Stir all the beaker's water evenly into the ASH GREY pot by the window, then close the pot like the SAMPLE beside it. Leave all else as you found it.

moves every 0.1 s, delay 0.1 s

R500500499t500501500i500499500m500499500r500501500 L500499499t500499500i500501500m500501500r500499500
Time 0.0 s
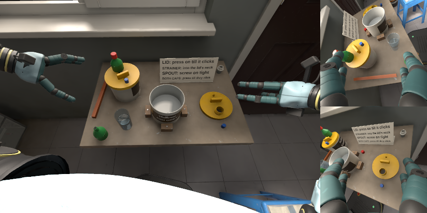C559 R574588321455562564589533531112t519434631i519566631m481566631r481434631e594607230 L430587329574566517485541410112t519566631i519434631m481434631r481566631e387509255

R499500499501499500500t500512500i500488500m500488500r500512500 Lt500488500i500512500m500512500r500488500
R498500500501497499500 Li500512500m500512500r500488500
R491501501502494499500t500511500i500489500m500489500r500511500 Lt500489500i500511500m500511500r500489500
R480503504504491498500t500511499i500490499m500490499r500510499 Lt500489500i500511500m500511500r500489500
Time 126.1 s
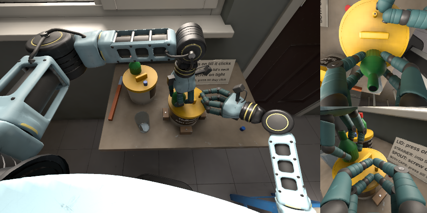C558 R541607327431536563567500574000t519492630i519505631m481508631r481494631e583613221 L516606325500600500521500402027t520521630i519478631m481477631r481523630e440555319

L499499501500565499500
L499499500500565500500
Rm500495498 L499499500500565500500
L499499500500563500500
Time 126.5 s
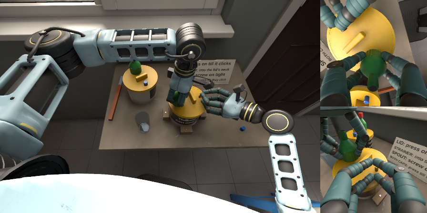C558 R541607327431536563567500574000t519492630i519505630m481507631r481494631e583613220 L516607325500600500447500415027t520520630i519477631m481477631r481522630e440554319

L499499500499557500500
L500499500499548500500
L500499500500531500500
L500498500500516500500
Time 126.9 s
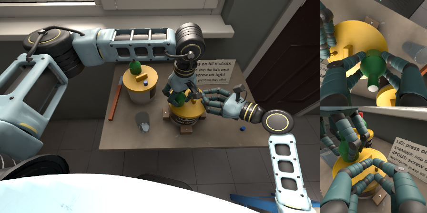C558 R541607327431536563567500574000t519492630i519505630m481507631r481494631e583613220 L516607325500600500405500468027t520521630i519478631m481477631r481523630e440554319

hold
hold
hold
hold
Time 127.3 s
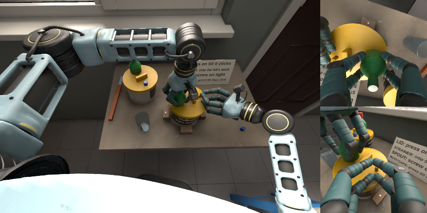C559 R541607327431536563567500574000t519492630i519505630m481507631r481494631e583613220 L516607325500600500404500472027t520520630i519477631m481477631r481522630e440554319

hold
hold
hold
L500497499t499470485i501546468m501547469r501454469
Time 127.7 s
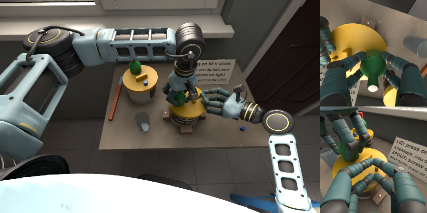C559 R541607327431536563567500574000t519492630i519505630m481507631r481494631e583613220 L516607325500600500404500472027t520520630i519477631m481477631r481522630e440554319

hold
hold
Ri500497499 Lt499484494i501527488m501527488r501473488
Lt499500500i500499500m500499500r500499500
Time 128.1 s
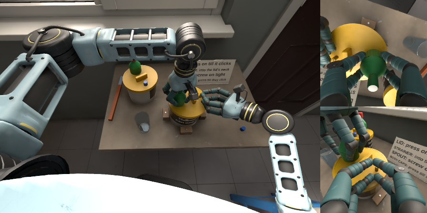C559 R541607327431536562567500574000t519492630i519505630m481507631r481494631e583613220 L516606325500600500404500472027t520520630i519477631m481477631r481523630e440553319

Lt500502500i500498500m500498500r500502500
Lt500504500i500496500m500496500r500504500
Lt500509500i500491500m500492500r500509500
Lt499511501i500490500m500491500r500510500
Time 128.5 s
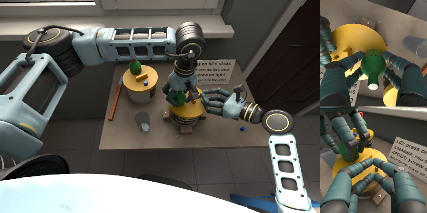C559 R541607327431536563567500574000t519492630i519505631m481507631r481495631e583613220 L516606325500600500404500472035t520525630i519473631m481472631r481527631e440553319

Lt499508501i500493500m500494500r500507500
Rm500496498 Li500497500r500503500
hold
hold
